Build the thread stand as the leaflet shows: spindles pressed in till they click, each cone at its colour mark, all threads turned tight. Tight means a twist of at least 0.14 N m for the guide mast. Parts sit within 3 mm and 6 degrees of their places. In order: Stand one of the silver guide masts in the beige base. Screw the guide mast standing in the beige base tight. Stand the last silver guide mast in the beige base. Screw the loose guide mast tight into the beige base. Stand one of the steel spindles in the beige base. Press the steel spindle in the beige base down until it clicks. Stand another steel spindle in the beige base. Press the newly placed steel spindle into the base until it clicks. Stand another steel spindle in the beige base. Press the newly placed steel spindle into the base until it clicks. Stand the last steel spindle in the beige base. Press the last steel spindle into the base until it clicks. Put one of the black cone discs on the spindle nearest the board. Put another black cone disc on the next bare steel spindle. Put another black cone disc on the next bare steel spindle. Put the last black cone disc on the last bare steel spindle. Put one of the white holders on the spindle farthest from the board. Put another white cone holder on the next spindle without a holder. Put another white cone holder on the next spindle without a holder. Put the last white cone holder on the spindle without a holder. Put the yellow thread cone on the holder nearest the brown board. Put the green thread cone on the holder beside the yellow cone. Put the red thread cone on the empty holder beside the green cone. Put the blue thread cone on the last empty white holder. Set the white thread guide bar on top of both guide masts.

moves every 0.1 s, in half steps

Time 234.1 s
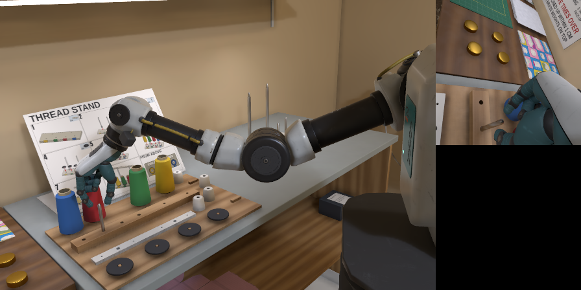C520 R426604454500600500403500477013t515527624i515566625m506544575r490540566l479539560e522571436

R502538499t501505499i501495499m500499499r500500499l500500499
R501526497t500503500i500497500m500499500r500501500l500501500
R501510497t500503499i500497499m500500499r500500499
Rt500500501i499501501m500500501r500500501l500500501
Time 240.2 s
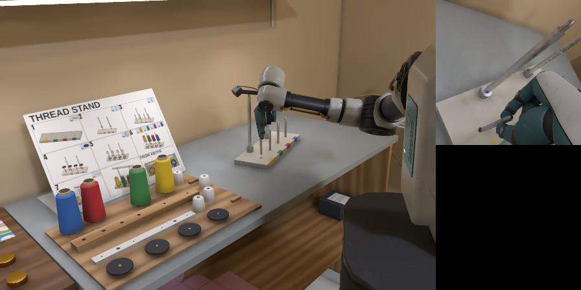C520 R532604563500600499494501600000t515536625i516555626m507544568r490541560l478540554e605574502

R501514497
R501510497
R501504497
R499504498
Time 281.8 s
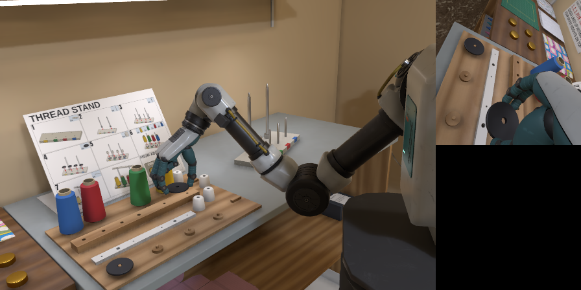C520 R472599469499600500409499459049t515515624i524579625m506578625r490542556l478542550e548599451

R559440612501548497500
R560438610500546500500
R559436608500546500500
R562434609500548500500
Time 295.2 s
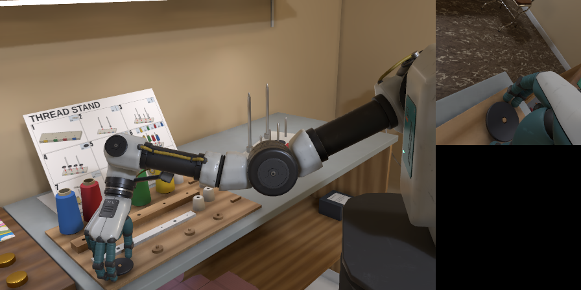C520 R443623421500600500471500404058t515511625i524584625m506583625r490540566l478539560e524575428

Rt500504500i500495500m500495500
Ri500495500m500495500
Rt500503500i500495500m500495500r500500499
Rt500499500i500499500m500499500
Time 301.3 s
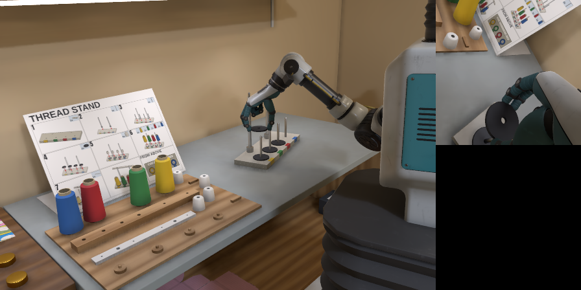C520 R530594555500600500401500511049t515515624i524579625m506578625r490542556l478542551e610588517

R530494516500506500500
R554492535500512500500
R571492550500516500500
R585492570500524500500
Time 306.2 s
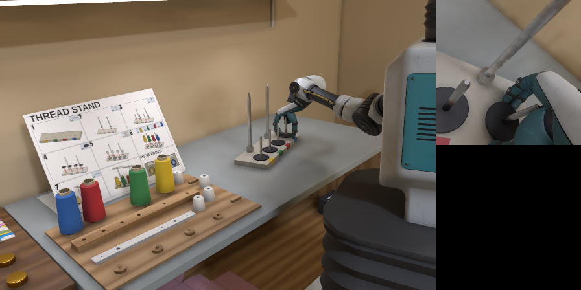C520 R562620614500600500431500572053t514513625i524580626m506580626r490543556l478542551e610578524

Rt501493500i500507500m500508500r500498503l501498504
Rt501496500i500504500m500505500r500499503l500499503
Rr500498506l501498506
Rr500500504l500499503
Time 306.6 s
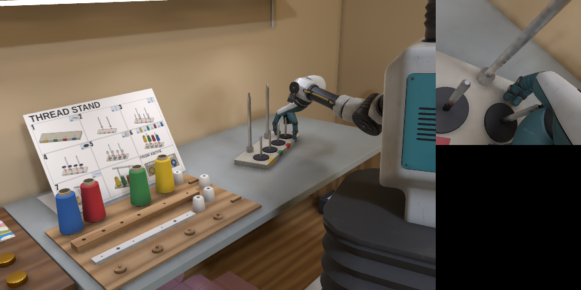C520 R562620614500600500431500572064t515507625i524586626m506586626r490541560l478540555e610578524

Rr500500504l500500503
Rr500500502l500500502
Rr500500502
Rr500500502l501500501
Rl501500501
R503486497r500499501
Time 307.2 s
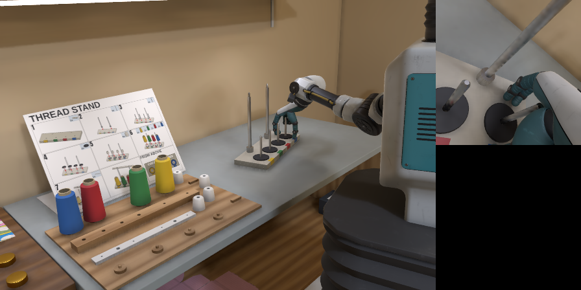C520 R562620614500600500431500572064t515507625i524586626m506586626r490541565l479539559e610578524

R503468497r500499501
R501442497
R500418496
R500408496t500510500i500490500m500495500
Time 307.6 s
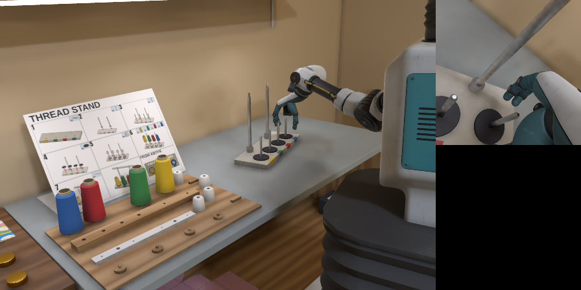C520 R562609614500600500431500572064t515507625i524586626m506586626r490540566l479539559e611576525

R500414496
R505428492500498500500t500504500i500496500m500495500
R514444482500494500500t500503500i500498500m500494500
R521458460500490500500t499500500i500498500m500499500
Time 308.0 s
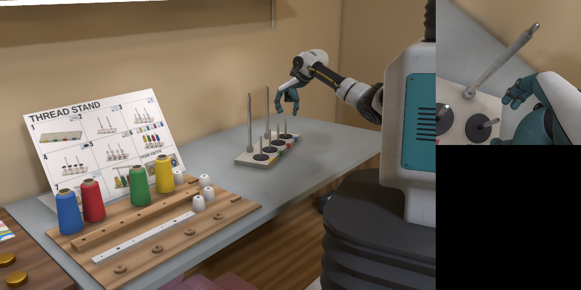C520 R563596612500600500429500571048t515515625i524578626m506579626r490540566l479539559e614572527

R522464436500486500500t500506499i500495499m500498499r500500499
R505470408500482500500t500502499i500498499m500497499r500500499
R480474383500476500500t500507499i499497499m500494499r500500498l500500499
R453484368498470501500t500498500i500502500m500499500r500500501l500500501
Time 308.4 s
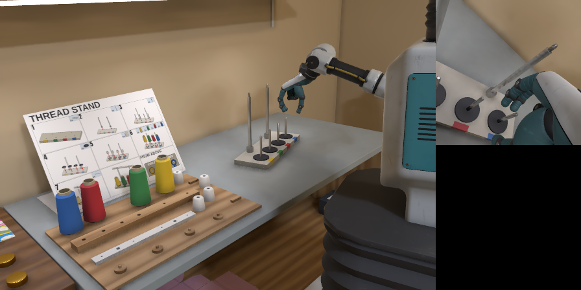C520 R563591594501600501421500561039t515521624i523574625m506575625r490540565l479539559e636565526

R434492365498466501500r500500501
R422500371496464501500
R414504379496464501500
R408506384498462501500
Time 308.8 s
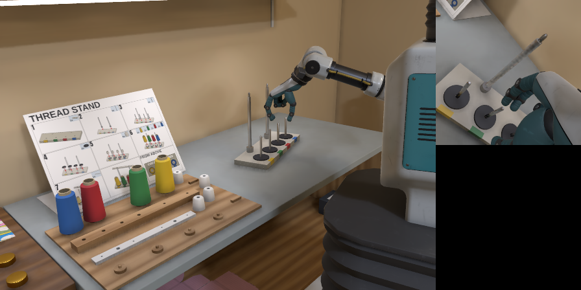C520 R548592570500600500408500540044t515517624i524576625m506577625r490540566l479539560e639566524

R403510388500462500500
R400514393500460500500
R397518396498460501500
R396520399500460500500
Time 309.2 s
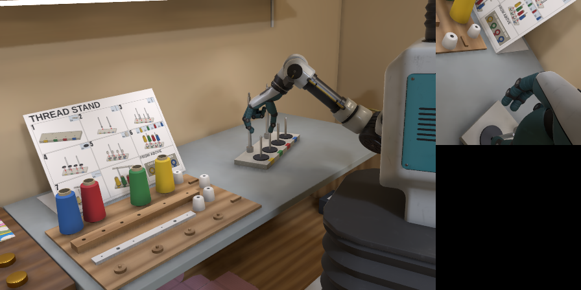C520 R528595549500600500401500515044t515517624i524576625m506577625r490540566l479539560e613590516

R393524402500462500500
R390528405500462500500
R389530412500462500500
R386532418500460500500
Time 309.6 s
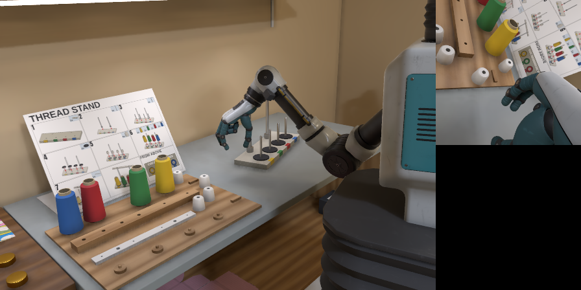C520 R507601532500600500401500489044t515517624i524576625m506577625r490540566l479539560e582599498

R389532423500462500500
R401532433500464500500
R420528448500470500500
R441524465501478502500
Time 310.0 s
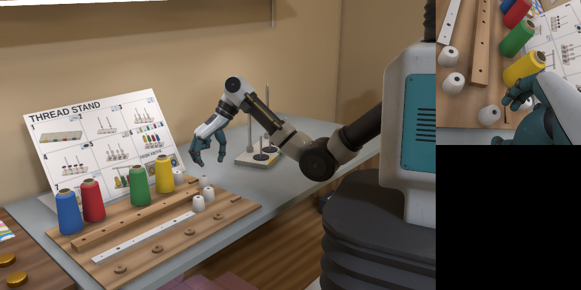C520 R490607521501600499405501468044t515517624i524576625m506577625r490540566l479539560e563596485

R463520476501484502500
R482514488501490502500
hold
R499500496
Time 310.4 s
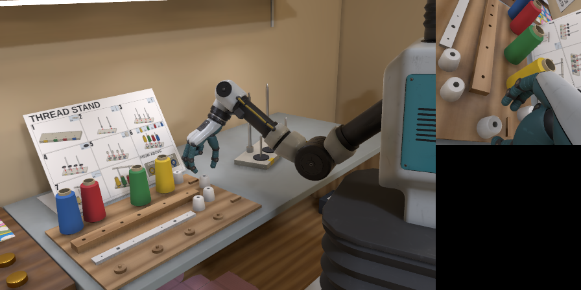C520 R485611518500600500408500460044t515517624i524576625m506577625r490540566l479539560e560594483

hold
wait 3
R502496499
hold
R500496500
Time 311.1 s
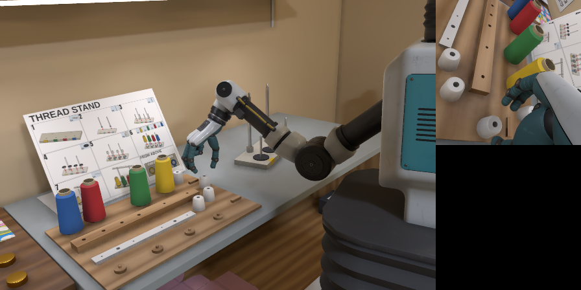C520 R485611518500600500408500460044t515517624i524576625m506577625r490540566l479539560e560594483

hold
hold
hold
R503510497
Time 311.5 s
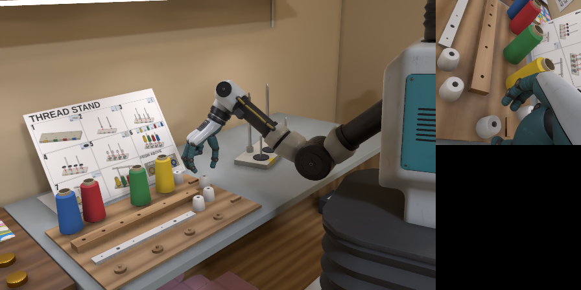C520 R484611518500600500408500460044t515517624i524576625m506577625r490540566l479539560e560594483

R503522497
R503536497
R501538497t500503500i500497500m500497500
R500532496t500504500i500499500m500498500l500500499
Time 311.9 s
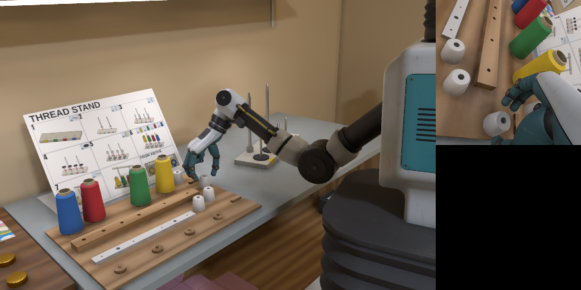C520 R485618518500600499408500460041t515518624i524574625m506575625r490540566l479539560e562596482

R500520496t500503500i500498500m500497500
R499508498t500504500r500500499
R501502497t500499500i500501500m500501500r500500501
Rt500505500i500498500m500498500r500500499
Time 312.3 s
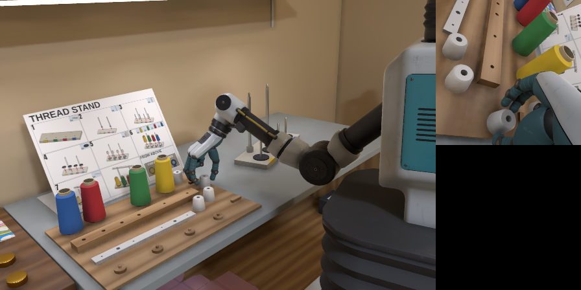C520 R485621518500600500408500460038t515521624i524574625m506574625r490540566l478539559e563597482

Rt500503500i500496500m500496500r500500501l501500501
hold
Rt500503500i500496500m500496500
Ri500497500m500496500
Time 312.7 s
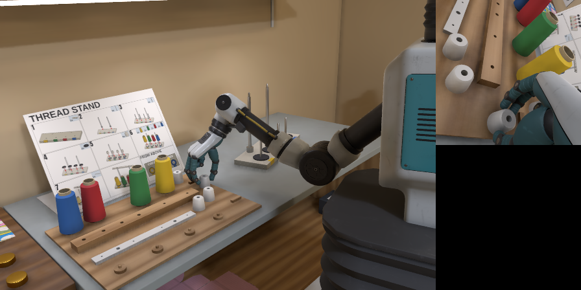C520 R485621518500600500408500460029t515525624i524569625m506569625r490540567l479539560e563597482

Rt500503500i500497500m500496500r500500499
Rt500503500i500496500m500496500
Rt500499500i500501500m500498500
Rt500504499i500499500l500500499
Rt500510497i499497499m500497498r500500497l500500497
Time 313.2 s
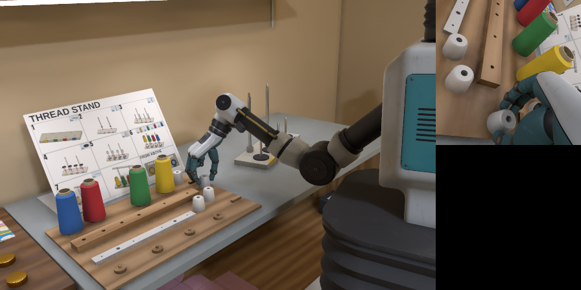C520 R485621518500600500408500460027t515525624i524568625m506566625r490540566l479539560e563597482

Rt501513497i499495499m500496498
Rt500508498i499496499r500500497l501500497
Rt500508499r500500497l501500498
Ri499495499m500495499l501500498
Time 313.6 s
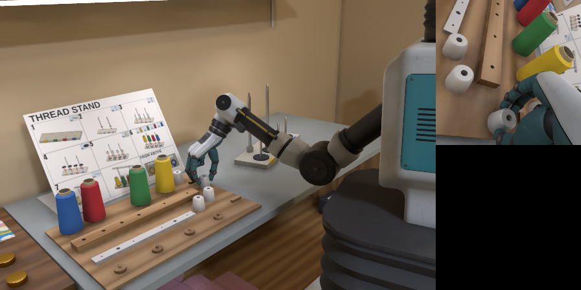C520 R485621518500600500408500460024t515527624i523567625m506566625r490540562l479540556e563597482

Rt500509498r500500497l500500498
Rt501510498l500500498
Ri500495499m500495498r500501497l500500498
R502490499t501511497l500501498
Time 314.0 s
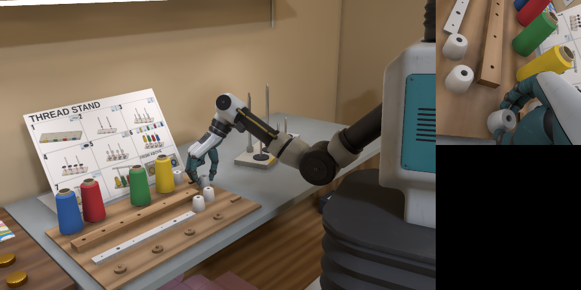C520 R485621518500600500408500460024t515528624i523567625m506566625r490540559l479540554e563597482

R504478500502502499500i500494499m500494498r500501498l500501498
R516464509502508499500
R537456518500516500500t500511497r499501499l500501499
R562452534500524500500t500512497
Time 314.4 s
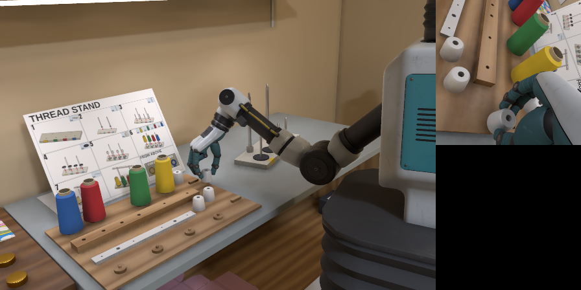C520 R488615520500600500406500465024t516528624i524567625m506566625r490541557l478541552e564597483

R585446548500530500500
R598442559500532500500t501513496i499494498m500493497r500501499
R604440563500532500500
R603442565499532498500t501513497r500502499
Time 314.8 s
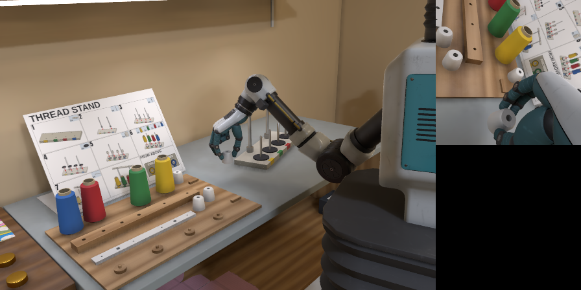C520 R505605531499600500401500485023t515528624i524567625m506565625r490542556l478541551e579600494

R601442568499532498500
R600446575500530500500
R599450577500530500500
R595458583500530500500
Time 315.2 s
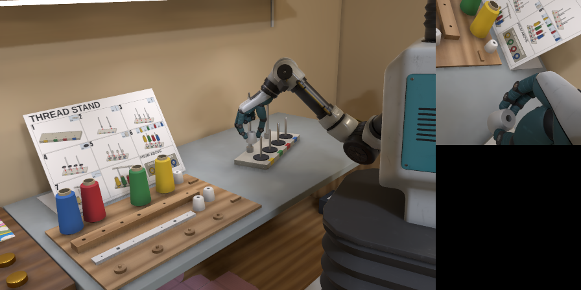C520 R525595546500600501400500506023t516528624i524567625m506565625r490543556l478541551e604593512

R592466589498530501500
R589474596500528500500
R585480602500530500500
R578488607500530500500
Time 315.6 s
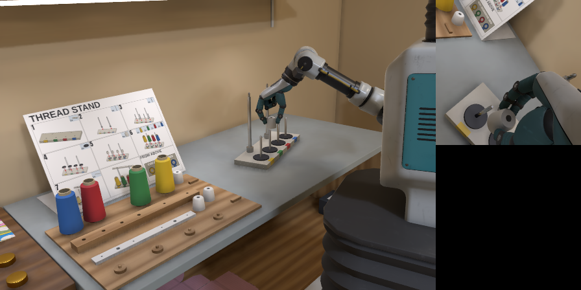C520 R543590565500600500403500526023t516528624i524567625m506565625r490543556l478541551e629575523

R571494612500528500500
R564500615500526500500
R557502619502526499500
R546506619502526499500
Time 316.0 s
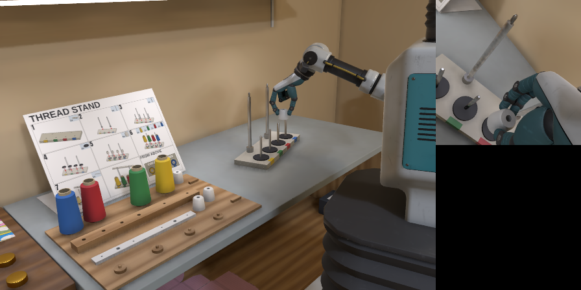C520 R556590588500600499410500544023t516528624i524567625m506565625r490543556l478541551e633567526

R537508618502522499500
R525512602502518499500
R513512583502516499500
R502514559502512499500
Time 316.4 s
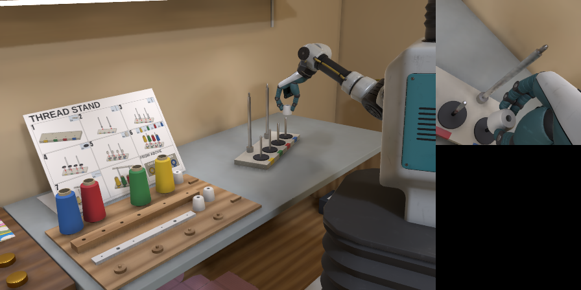C520 R562593609499600499417500556023t516528624i524567625m506565625r490543556l478541551e616568528

R496512534501510497500
R496510512
R496504501
hold
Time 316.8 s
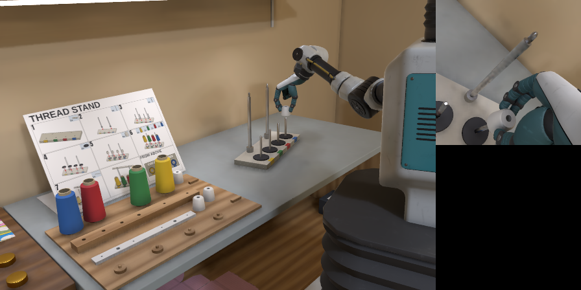C520 R561595615500600499420501559023t516528624i524567625m506565625r490543556l478541551e608567529

R499496496502500499500
R500496494
hold
hold
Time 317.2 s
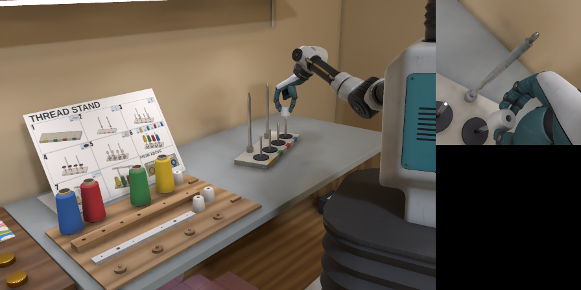C520 R561596614500600500420501559023t516528624i524567625m506565625r490543556l478541551e608567529

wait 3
R502494495
hold
hold
R500496496
hold
hold
R502502495
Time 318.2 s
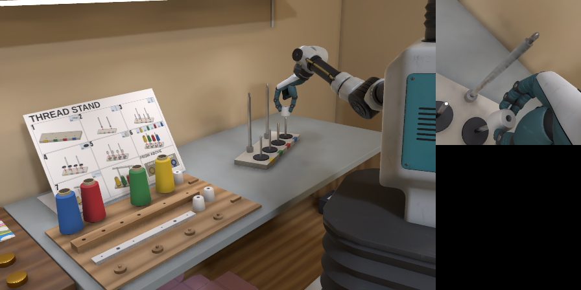C520 R561595614500600500420501559023t516528624i524567625m506565625r490543556l478541551e608567529

R502508495
R502510495
R501508497
R500506496
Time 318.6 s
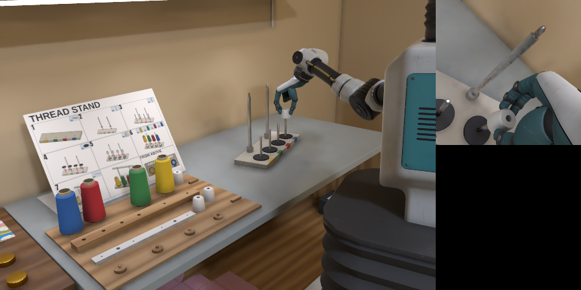C520 R562598614500600500420501560023t516528624i524567625m506565625r490543556l478541551e609568529

R500506496
Rt502514496m500494498
hold
hold
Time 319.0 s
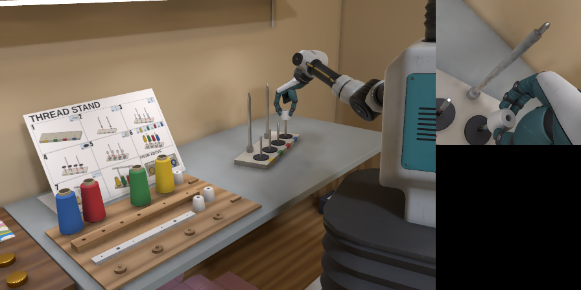C520 R561599614500600500420501560023t516528624i524567625m506565625r490543556l478541551e609569528

R500508496
R500524496
R500544496
R500554496
